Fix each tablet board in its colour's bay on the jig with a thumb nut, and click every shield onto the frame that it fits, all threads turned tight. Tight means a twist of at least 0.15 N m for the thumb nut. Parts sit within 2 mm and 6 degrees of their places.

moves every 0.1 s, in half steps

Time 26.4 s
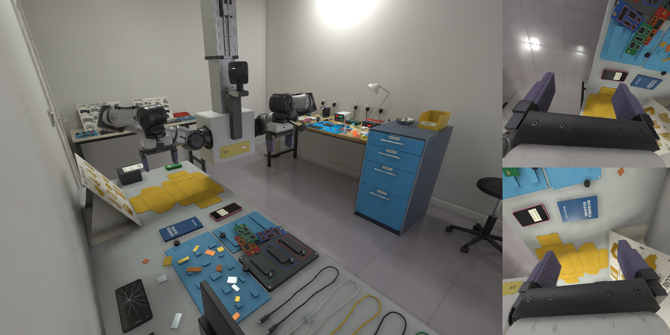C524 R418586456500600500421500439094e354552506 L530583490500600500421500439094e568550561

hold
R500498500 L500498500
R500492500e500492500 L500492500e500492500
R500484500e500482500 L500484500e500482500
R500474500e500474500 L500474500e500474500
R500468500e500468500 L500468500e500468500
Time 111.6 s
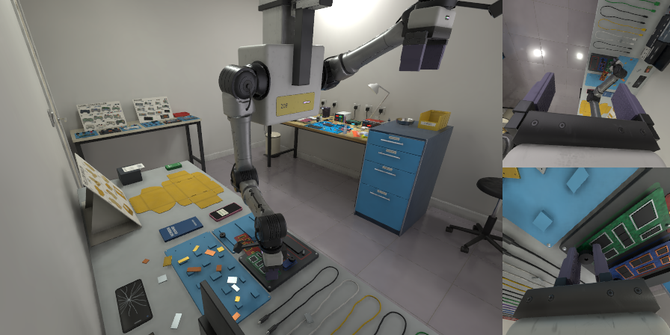C524 R515655394500600499491501600024e494609474 L597506400500600500420500440094e637473470

R499498501501538501500
R501498501503524500500
hold
R501496501500502500500
hold
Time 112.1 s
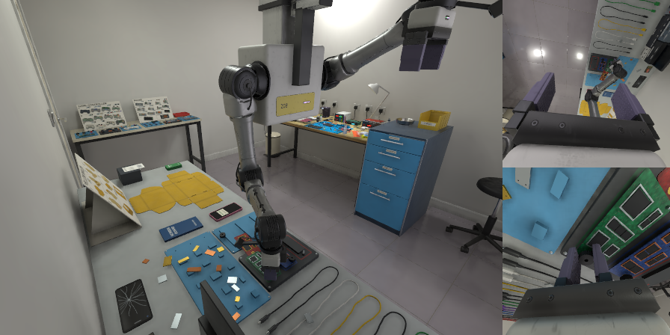C524 R515655394500600500509500600023e499608475 L597506400500600500420500440094e637473470

hold
hold
R501496501500500500510
R501496501500500500508
hold
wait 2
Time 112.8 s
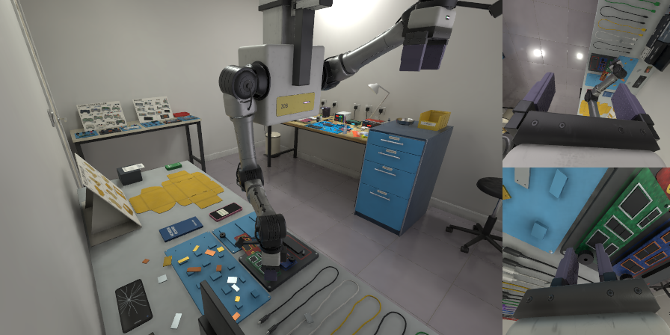C524 R515655395500600499510501600031e499608475 L598506400500600500420500440094e637473470

R499498499
hold
hold
hold
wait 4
R499480501500488500500
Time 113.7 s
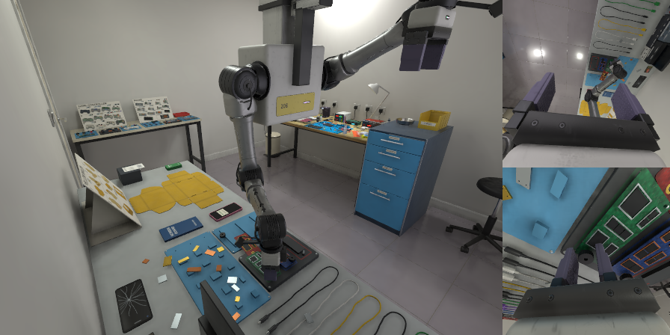C524 R515654394500600499509501600031e499608475 L597506400500600500420500440094e637473470

R497462506500476500531
R491462517500458500500e455502505
R484476529501444501500e433500511
R478488541501434501500e422496520
R478496543501430499500e419492522
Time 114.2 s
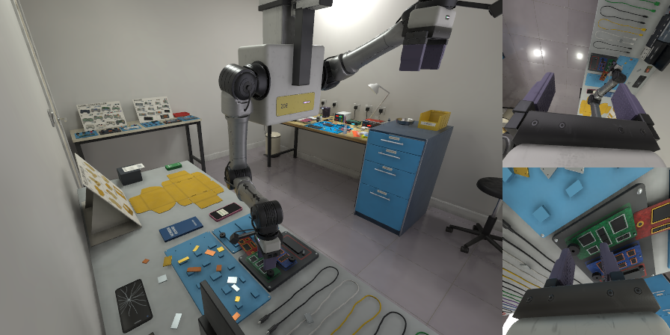C524 R512647401499600499464500593048e486608478 L597506400500600500420500440094e637473470

R478500546501430499500e416488522
R476500545501430499500
R476500545500430500500
R476500545500430500500
R478500546500430500500
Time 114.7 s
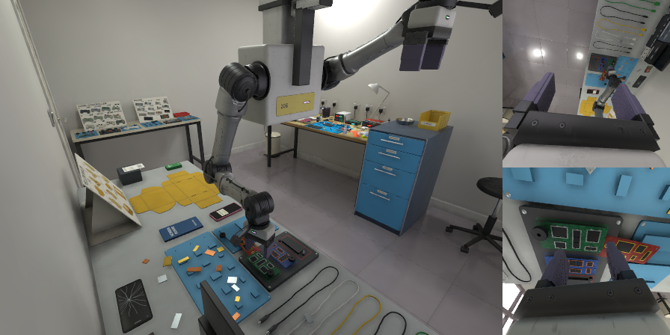C524 R506647413500600499415500553062e464604483 L597506400500600500420500440094e637473470

R478502546501430499500
R476502545501430499500
R478500543500430500500
R478500543500430500500
R478500543501432501500e421456479
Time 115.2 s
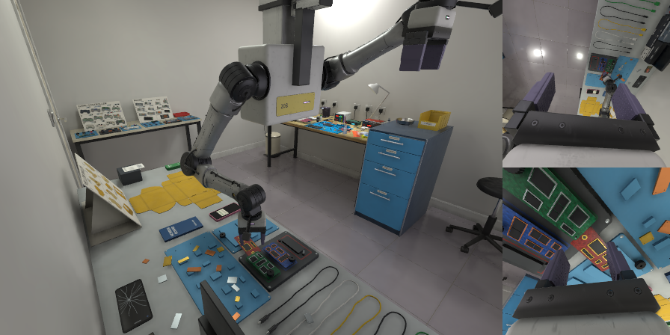C524 R500647425500600499400500491062e443594482 L597506400500600500420500440094e637473470

R478502541501434501500
R482502534501440499500
R490504521501456499500
R496506510500470500500
R500504503500484500500
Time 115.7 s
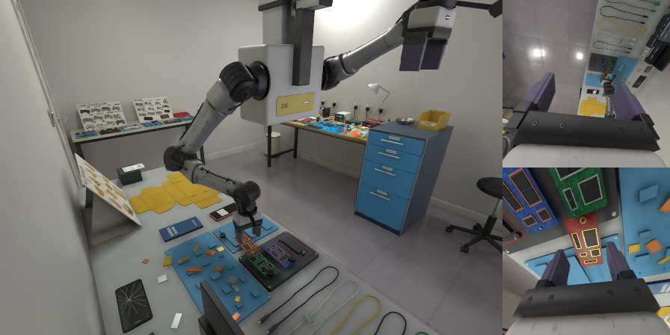C524 R497648431500600500413500451062e430586476 L597506400500600500420500440094e637473470

R500502500
hold
hold
hold
hold
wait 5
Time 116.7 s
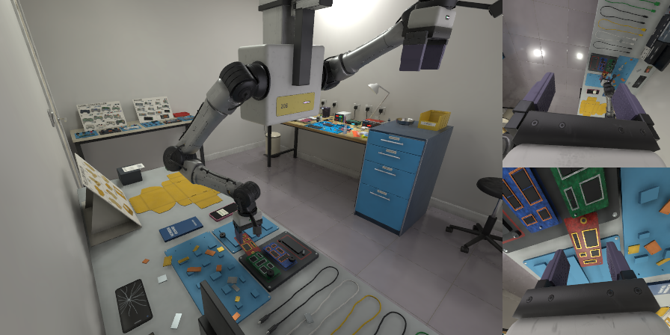C524 R497649431500600500413500450062e430586475 L597506400500600500420500440094e637473470

R500516500
R499534501500498500500
R500542503
R499540501500498500500
R500532500
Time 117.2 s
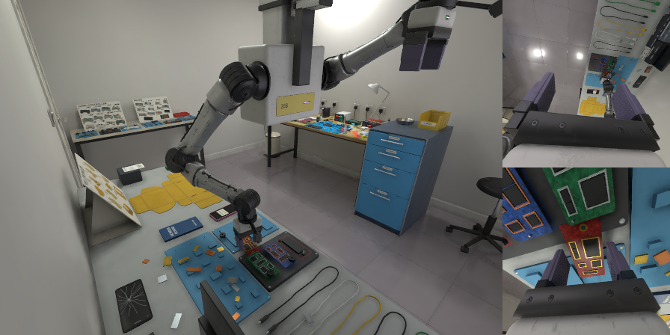C524 R497657431500600500414500449062e431587476 L597506400500600500420500440094e637473470

R500522500
R500512500
hold
hold
R500500500500500500481
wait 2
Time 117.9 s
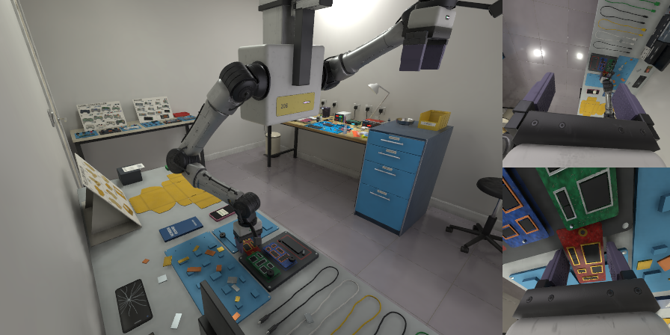C524 R497659431500600500414500449062e432588475 L597506400500600500420500440094e637473470

hold
hold
hold
hold
hold
hold
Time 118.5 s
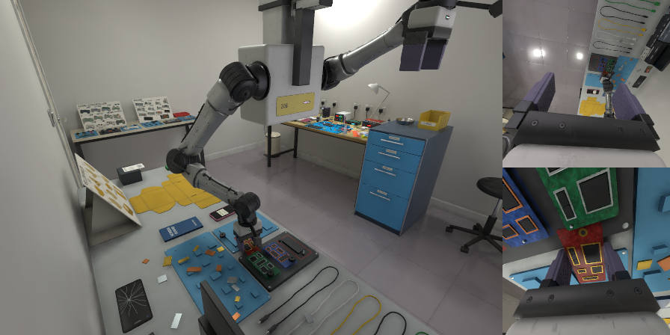C524 R497659431500600500414500449053e432588475 L597506400500600500420500440094e637473470

R500478500
R503452500
R520432498500496500500
R543426495
R578450492500494500500
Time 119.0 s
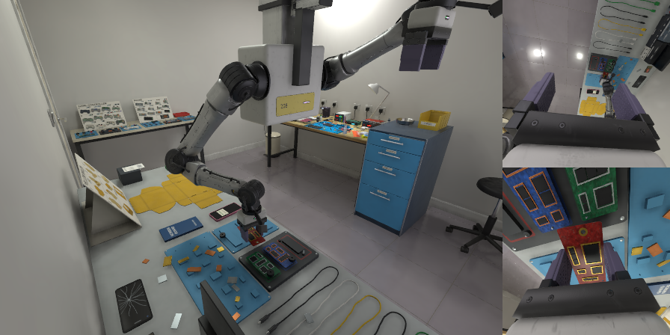C524 R502645431500600500415500447053e432588474 L597506400500600500420500440094e637473470

R609480489500492500500
R625496488500492500500
R625500488500492500500
R612502490500494500500
R599506491500494500500
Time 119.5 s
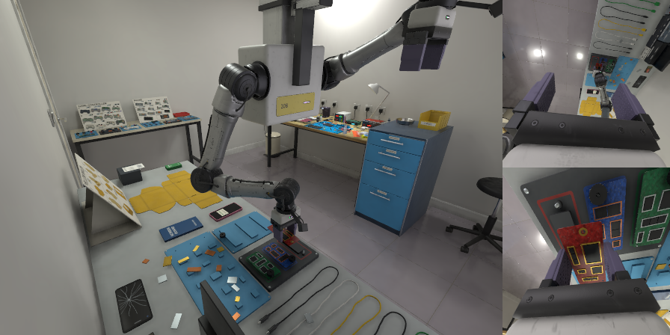C524 R533645428500600500419499442053e457603465 L597506400500600500420500440094e637473470

R572518494500494500500
R543530495
R516538499
R503536500501498499500
R500522500
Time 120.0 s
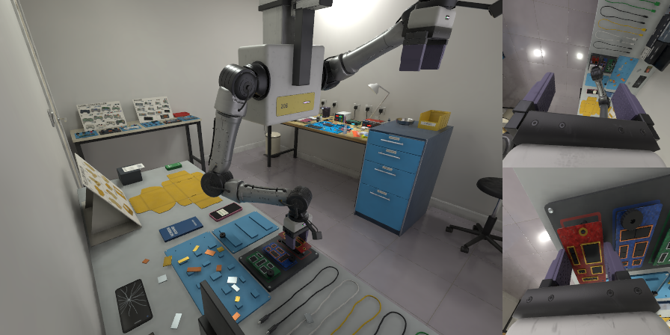C524 R541653427500600500421500439053e467606462 L597506400500600500420500440094e637473470

R499508499
hold
R500500500
hold
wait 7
R499502501496500499500
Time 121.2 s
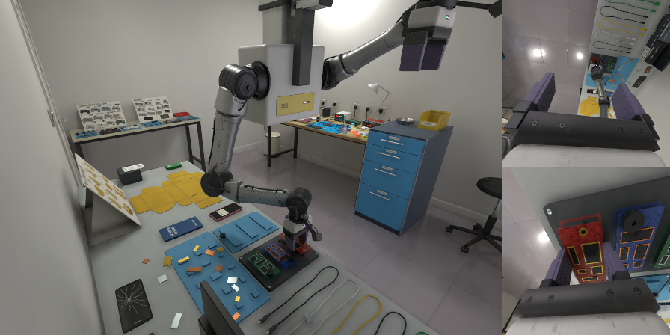C524 R541653427500600500421500439053e467606462 L597506400500600500420500440094e637473470

R500506503494500497500
R500510503494500497500
R500510500
R500510500
R500510500
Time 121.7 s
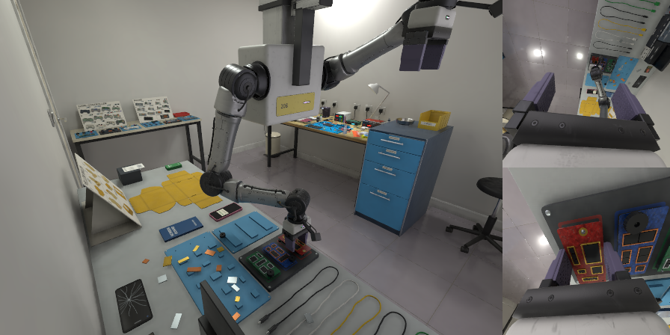C524 R541655427502600497420499439053e466606463 L597506400500600500420500440094e637473470

R499510501
R500510500
R500508500
hold
hold
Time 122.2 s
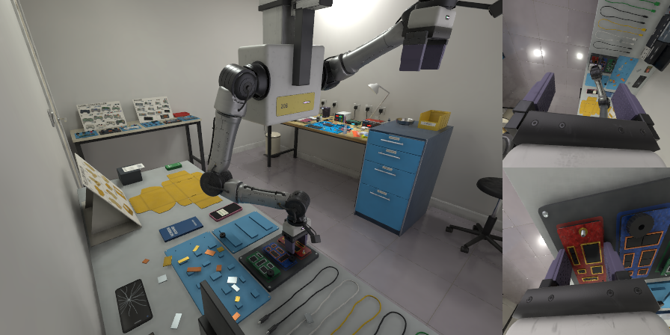C524 R541657427501600497421499439053e466606464 L597506400500600500420500440094e637473470

hold
hold
R500500500500500500510
R500500500500500500508
hold
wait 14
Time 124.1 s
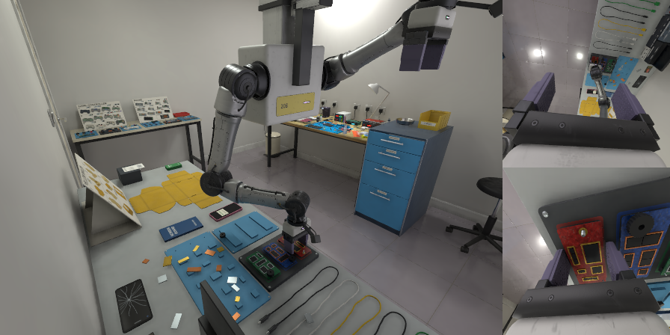C524 R541657427501600497421499439061e466606464 L597506400500600500420500440094e637473470

R500496500
R500478500503496500500
R493458501503492500469
R466452508504486499500
R430460517506482497500
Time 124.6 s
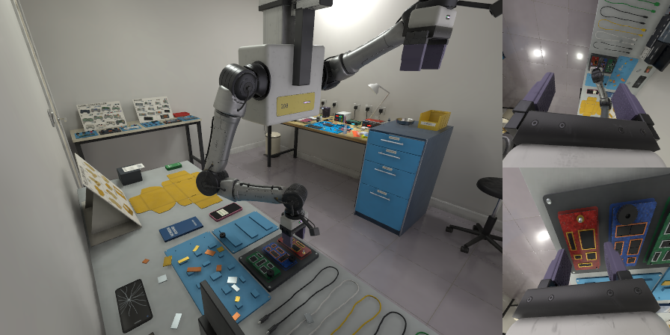C524 R536649428503600499425501434051e462604462 L598506400500600500420500440094e637473470

R399478525507480499500
R385492527507480499500
R381500529506480497500
R381500529506478497500
R379500527506478497500
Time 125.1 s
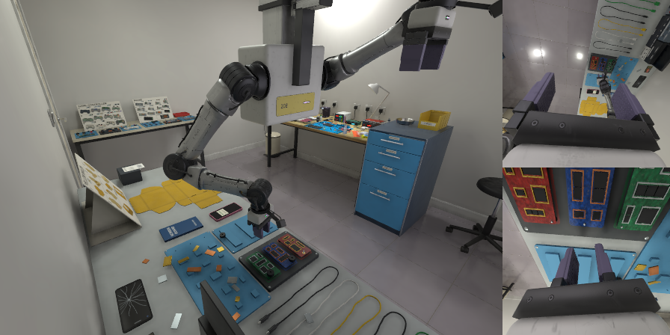C524 R506647436504600505439507421030e433589464 L597506400500600500420500440094e637473470

R382500527506480497500
R381500529506480497500
R383502529506480497500
R391502525506480497500
R406506521506482497500
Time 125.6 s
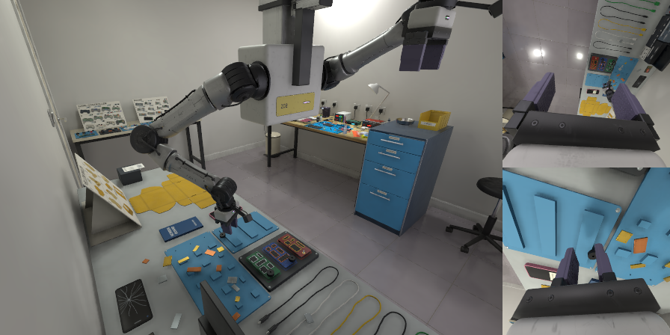C524 R477648443505599511455512412030e410561461 L597506400500600500420500440094e637473470

R439516514506484497500
R469524508503486497500
R490518504501490499500
hold
hold
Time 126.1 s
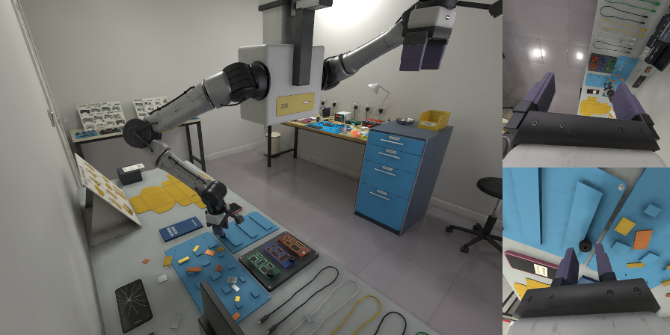C524 R470651444506599514463515408030e406555458 L597506400500600500420500440094e637473470

hold
hold
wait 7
R501518504496500496500
R500536508495502491500
R501538510496502493500
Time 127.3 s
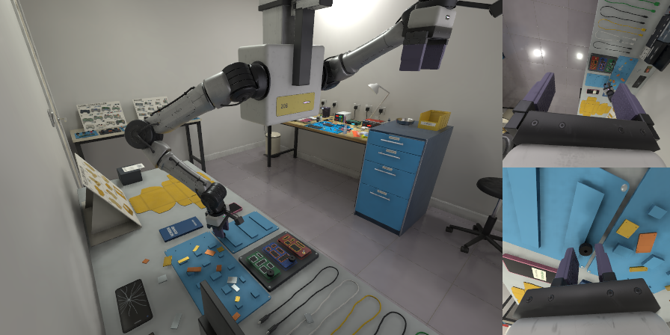C524 R471655445509599512463514408030e407557460 L597506400500600500420500440094e637473470

R501526504
R501514501
hold
hold
R499500499500500500481
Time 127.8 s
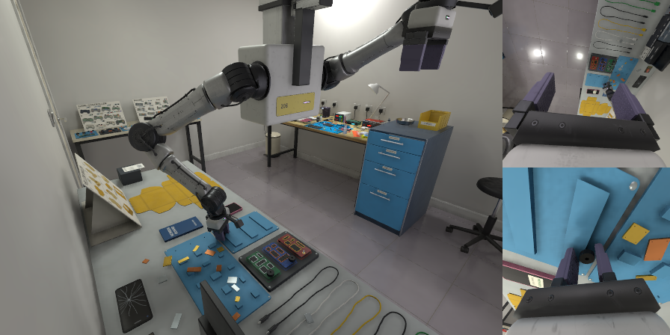C524 R471659446510599511463514408030e408559462 L597506400500600500420500440094e637473470

hold
hold
hold
hold
hold
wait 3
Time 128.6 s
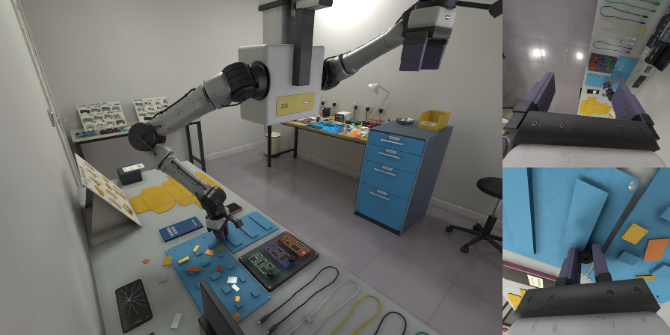C524 R471659446510599511463514408022e408559462 L597506400500600500420500440094e637473470

R500476500497496500500
R506454497497488500500
R524438491497478500500
R553438480494470500500
R587460469493466501500e528546462
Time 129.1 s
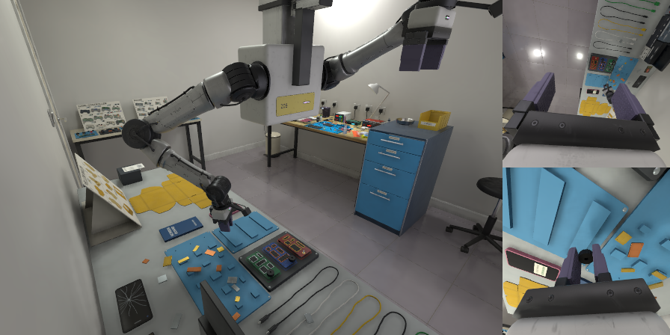C524 R478646443508599509479510403022e407555456 L597506400500600500420500440094e637473470

R608486463493464501500e553586466
R620500457494462500500e571602462
R618500456494462500500e583600459
R617500457496462501500e591594459
R618500459496462501500
